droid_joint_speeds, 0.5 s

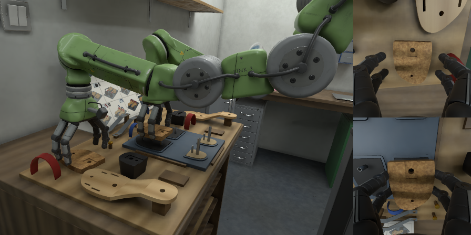R joints -32 8 42 63 120 148 62, 484 49 77, 0 0 -100, 1 100 0, 77, tips 19 -47 147, 18 46 147, -18 45 146, -18 -46 146. L joints 4 17 44 40 136 126 33, 604 233 53, 0 0 -100, 15 99 0, 99, tips 19 57 147, 18 -57 147, -18 -57 147, -18 57 147. Torso joints 766. Base. Camera 155 671 365, 36 -87 -33, -91 -41 7

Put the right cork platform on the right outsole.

[0.00, 0.00, -0.01, 0.01, 0.01, -0.01, 0.02, 0.51, 0.000, 0.000, 0.000, 0.000, 0.000, 0.000, 0.000, 0.000, 0.000, 0.000, 0.000, 0.000, 0.00, 0.00, 0.00, 0.00, 0.00, 0.00, 0.00, 0.22, 0.000, 0.000, 0.000, 0.000, 0.000, 0.000, 0.000, 0.000, 0.000, 0.000, 0.000, 0.000, 0.000, 0.000, 0.000, 0.000]
